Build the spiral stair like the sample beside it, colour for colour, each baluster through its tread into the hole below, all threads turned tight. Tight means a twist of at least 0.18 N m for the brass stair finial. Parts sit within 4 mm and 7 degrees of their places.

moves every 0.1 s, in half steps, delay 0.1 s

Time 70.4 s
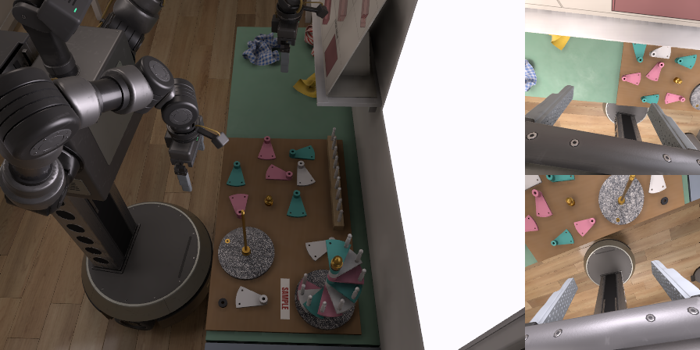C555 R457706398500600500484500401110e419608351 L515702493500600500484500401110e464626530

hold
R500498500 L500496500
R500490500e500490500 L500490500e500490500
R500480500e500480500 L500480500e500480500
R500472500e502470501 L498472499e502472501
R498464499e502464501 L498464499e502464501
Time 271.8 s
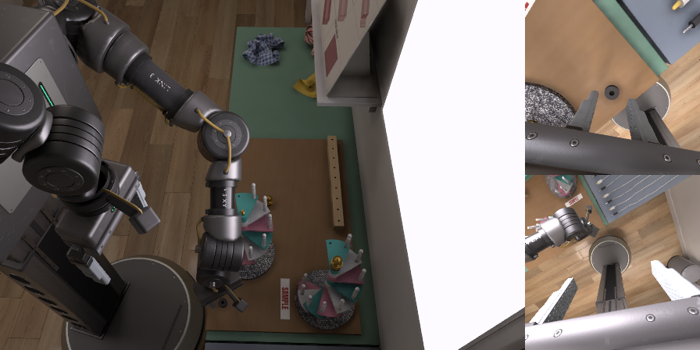C555 R447643320500600500471500404110e403545279 L471774343499600500414499449042e477672394

hold
L501512498
L503522499
L502526501
L502524501
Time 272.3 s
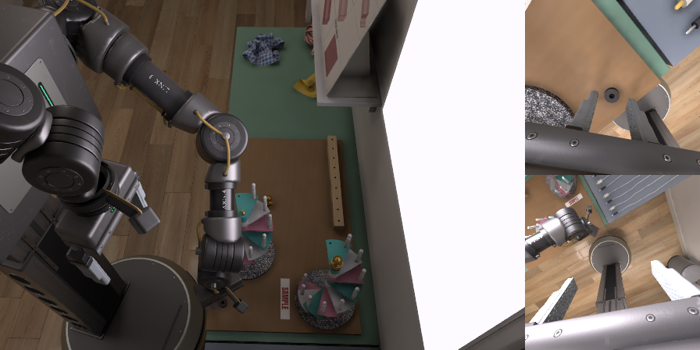C555 R447643320500600500471500404110e403545279 L472777342500600500414499449042e476674393

L500518500
L500510500
hold
hold
L499500502500500500460
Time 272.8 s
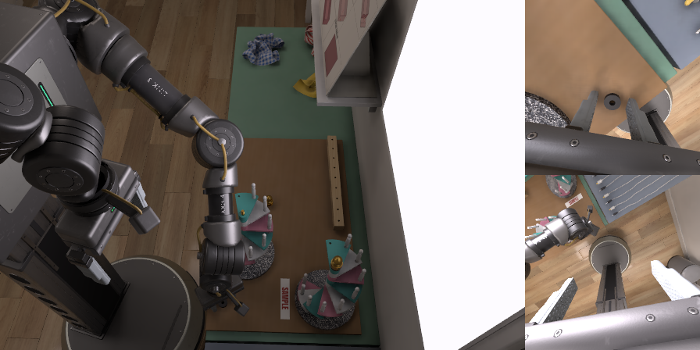C555 R447643320500600500471500404110e403545279 L472781342500600500414499449042e474676392

L499500502500498500460
L500500500500498500460
L500500500500500500471
hold
hold
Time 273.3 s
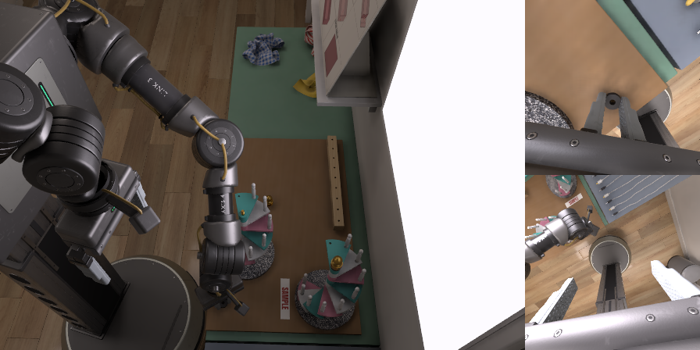C555 R447643320500600500471500404110e403545279 L472781342500600500414499449021e474676392

L500498500
L500490500
L500476500
L501454503
L503432503e532456511
L504414510e541444517
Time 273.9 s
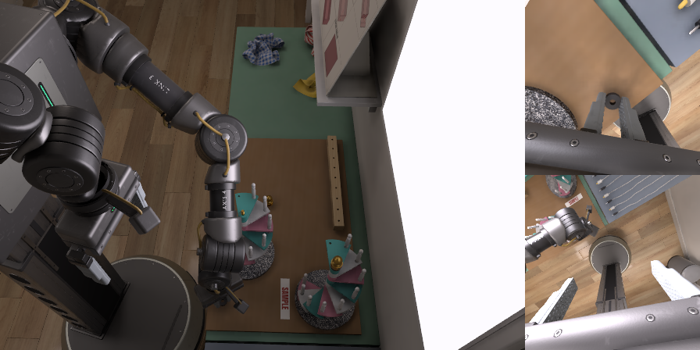C555 R447643320500600500471500404110e403545279 L472774343500600499414500449021e479670395

L507402520
L510396528
L514396534e542422530
L516402541e540408529
L518404546502500501500e537400537
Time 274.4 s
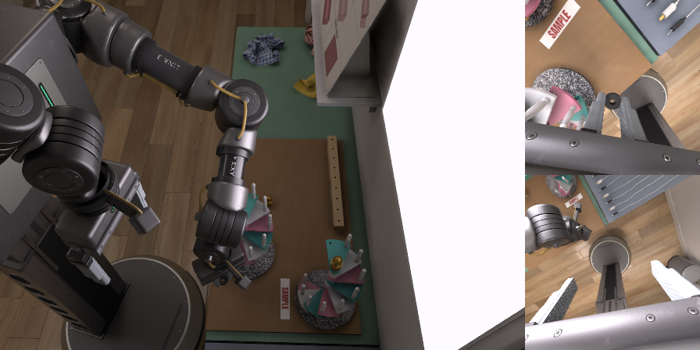C555 R447643320500600500471500404110e403545278 L475747349500600499414500449021e491651403

L521408556e532406548
L525414562e527406556
L528422570e521408565
L529430572
L528442570
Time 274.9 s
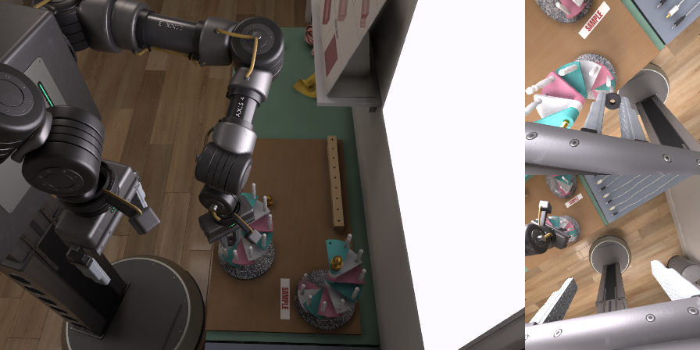C555 R447643320500600500471500404110e403544278 L481724365500600500414500449021e497627420

L525454560
L519478542
L510500528
L505516515
L503520503
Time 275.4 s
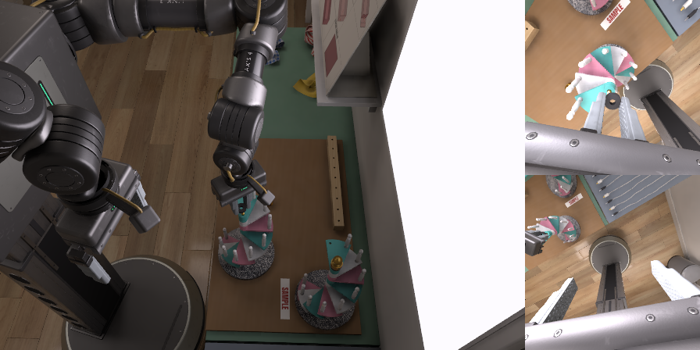C555 R447643320500600500471500404110e403544278 L486717378500600500414500449021e498623432

L500514500
hold
L500500500
L500500500
hold
L500502500
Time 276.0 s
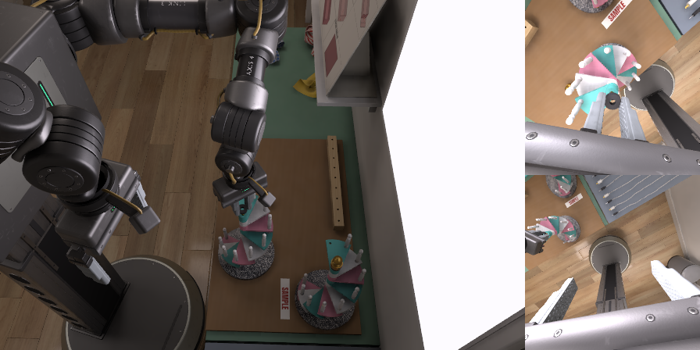C555 R447643320500600500471500404110e403544279 L486719378500600500414500449021e498625432

L502506501
L501508503
L499510502
L498510499
L500510500
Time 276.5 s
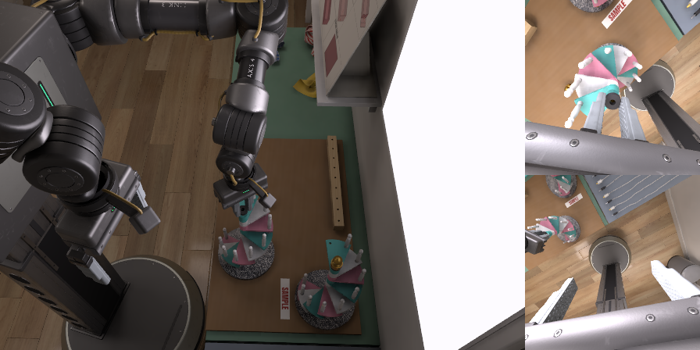C555 R447643320500600500471500404110e403544279 L486721378500600500414500449021e498626432

L500510500
L500510500
L500510500
L500508500
L500508500
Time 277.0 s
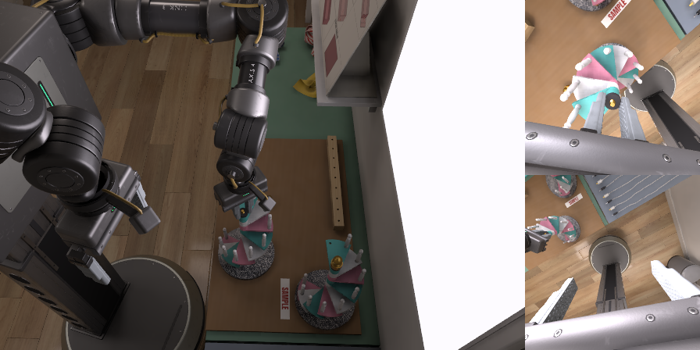C555 R447643320500600500471500404110e403544279 L486724378500600500414500449021e498628431

hold
L500500500
hold
hold
hold
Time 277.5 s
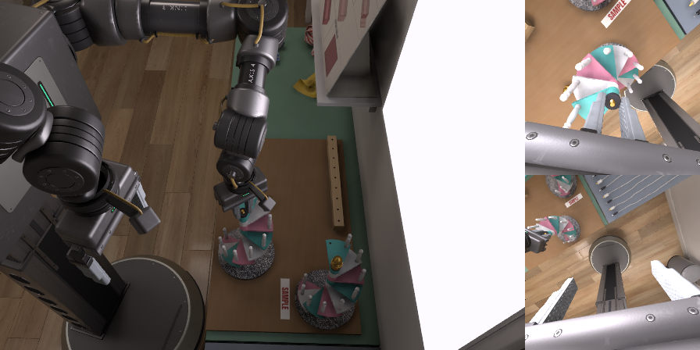C555 R447643320500600500471500404110e403544279 L486724378500600500414500449021e498628431

hold
hold
hold
L500502500
L500504500
L500506500
